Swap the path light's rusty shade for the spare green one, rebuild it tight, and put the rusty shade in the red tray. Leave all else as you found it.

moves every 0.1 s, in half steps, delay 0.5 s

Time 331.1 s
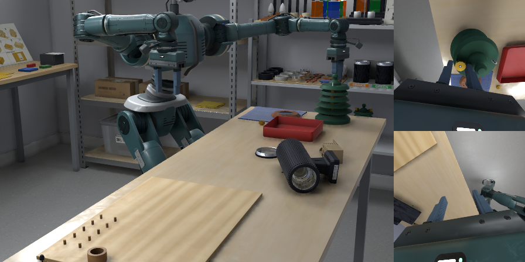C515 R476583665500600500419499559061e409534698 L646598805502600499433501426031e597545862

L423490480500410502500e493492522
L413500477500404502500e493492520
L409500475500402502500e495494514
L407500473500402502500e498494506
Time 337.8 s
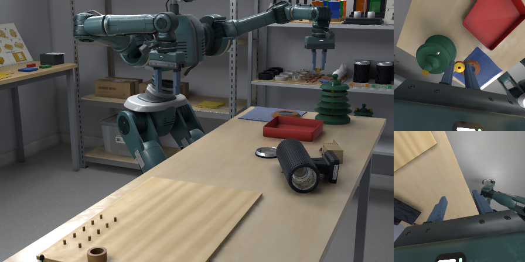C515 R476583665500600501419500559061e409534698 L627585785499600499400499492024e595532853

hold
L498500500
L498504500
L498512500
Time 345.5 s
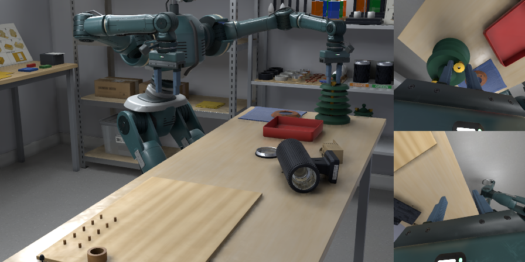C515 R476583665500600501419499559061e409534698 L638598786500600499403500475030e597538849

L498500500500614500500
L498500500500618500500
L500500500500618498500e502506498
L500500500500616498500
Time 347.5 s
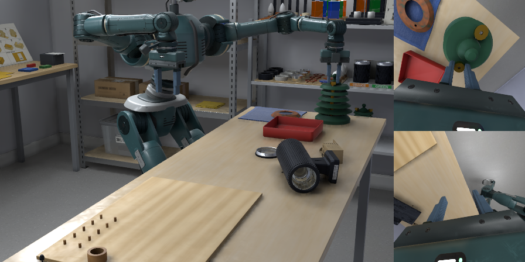C515 R476582665500600500419500559061e409534698 L638598787501600502594500466024e598542848

L494504496498618500500
L496506496498622500500
L496506498500618500500e500504504
L496506498500610500500
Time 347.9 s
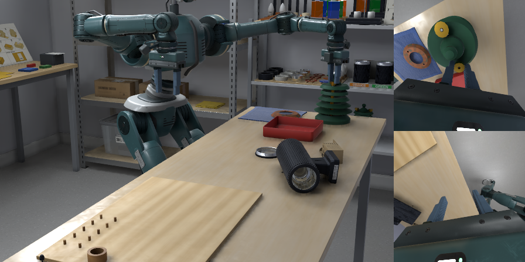C515 R476583665500600501419499559061e409534698 L638598786501600501532501405024e598544849

L496506498500568500500
hold
L496506500500504502500
hold
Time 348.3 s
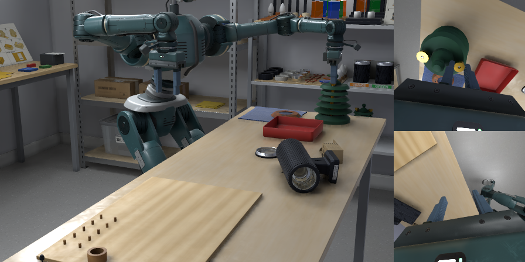C515 R476583665500600501419499559061e409534698 L638598786502600500438501422024e598544849

hold
L496504500500450502510
L496502500500400502506e500492498
L498500500500382502500
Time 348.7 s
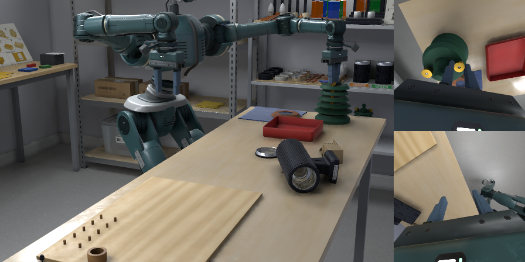C515 R476583665500600501419500559061e409534698 L638598786501600499423501436024e598545849

L500500502500380502500
L500500502500380502500e500496496
L500500500500384502500
L500500500500382502500
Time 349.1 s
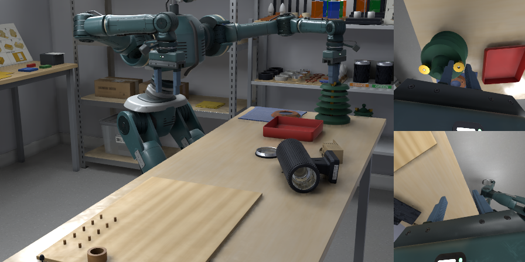C515 R476583665500600501419499559061e409534698 L638598785502600500451501413031e598544849

L500500500500384502500e498492498
L500500500500384500500
L500498500500382500500
L498500500500382502500e500494496
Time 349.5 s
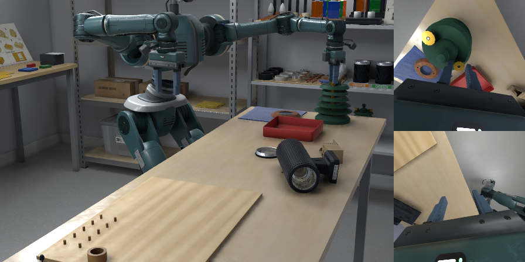C515 R476583665500600501419499559061e409534698 L638598786501600501549500413030e598543849

L500500502500382502500
L500500500500382502500
L500500500500384502500e500498498
L500500500500384502500
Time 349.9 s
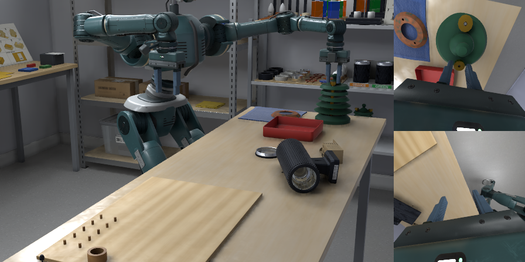C515 R476583665500600501419499559061e409534698 L638598786500600501599500483030e598542848

L500498500500382502500e498492502
L500500500500382502500
L500500498500384500500
L500500500500384500500e498492504
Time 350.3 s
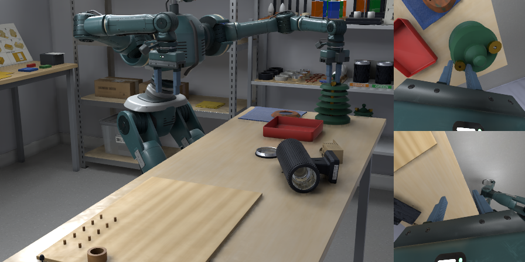C515 R476583665500600500419499559061e409534698 L637598786499600501581500558030e598542848

L500500500500384502500
L500498500500384502500
L500502500500384502500e498492502
L500502500500382502500
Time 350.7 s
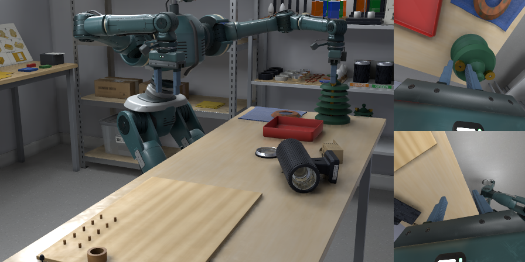C515 R476583665500600501419499559061e409534698 L637598785499600500494500600030e598541848

L500502500500382500500
L500502500500382500500e500494500
L500502500500392502500
L500502500500432502500
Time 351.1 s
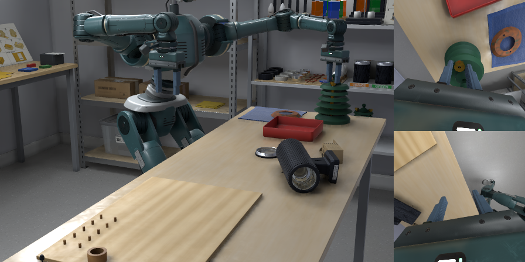C515 R476583665500600501419499559061e409534698 L638598786499600499418500558030e597539849

L500502500500478500500
hold
L500500500500500500500
L500500500500508500484
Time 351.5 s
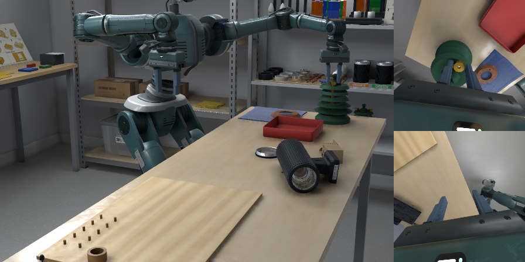C515 R476583665500600500419500559061e409534698 L638598786500600499401500485030e597538849

L500500500500550500500
L498500500500594500500e500502500
L498500500500614498500
L498500500500618498500
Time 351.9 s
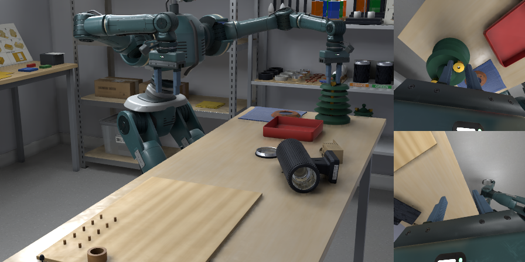C515 R476583665500600501419499559061e409534698 L638598786500600499403500476029e597538849

L500500500500618500500e500504498
L500500500498618498500
L500500498498618498500
L500500498500618498500e500504498
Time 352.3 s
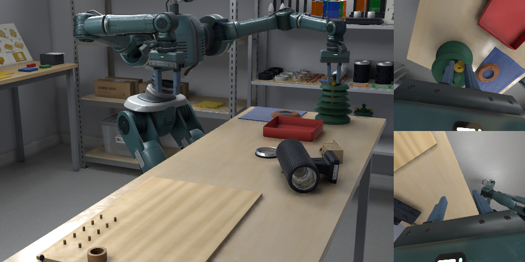C515 R476583665500600501419499559061e409534698 L638598786500600499406500533024e597539849

L500500498498616498500
L502502498498620500500
L502502498496620500500e502504502
L502502496496618500500
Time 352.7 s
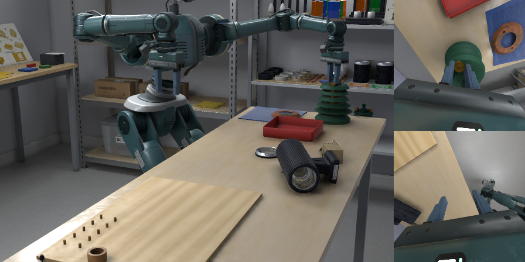C515 R476583665500600501419499559061e409534698 L637598786499600500469500595024e598540848

L502502496498618500500
L502504494496620500500e500502502
L500504494496620500500
L500504494498620500500
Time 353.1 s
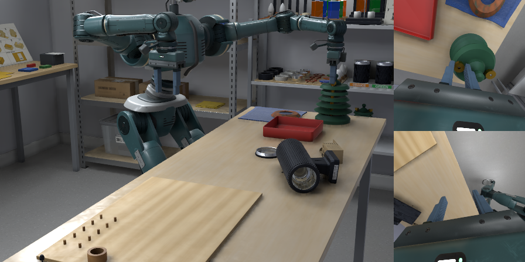C515 R476582665500600500419500559061e409534698 L637598786499600501554499584024e598541848

L498504494498616500500e500504504
L498504494498618500500
L496504494498620500500
L496504494498616500500e500504504
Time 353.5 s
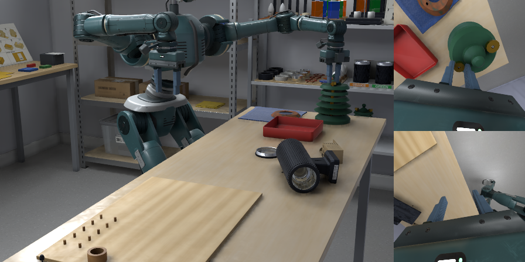C515 R476583665500600500419500559061e409534698 L638598787500600502600500499024e598542848

L496504494498618500500
L494504494498620500500
L494504496498620500500e502502502
L496506496498620500500
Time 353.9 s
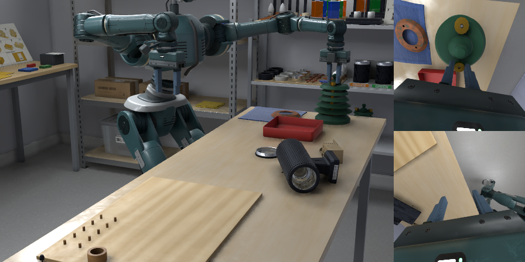C515 R476583665500600500419500559061e409534698 L638598786501600502570501429024e598543849

L496506498498616500500
L496506498500610500500
L496506498500568500500e500502502
L496506500500522502500
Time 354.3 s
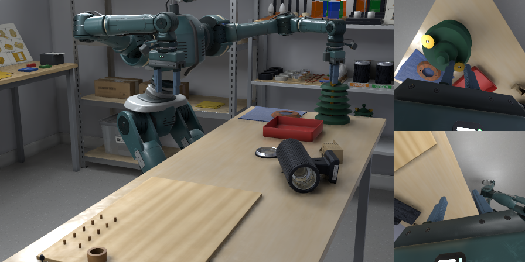C515 R476582665500600500419500559061e409534698 L638598786502600500476501403024e598543849

hold
hold
L496504500500450502510
L496502500500400502506e500496498
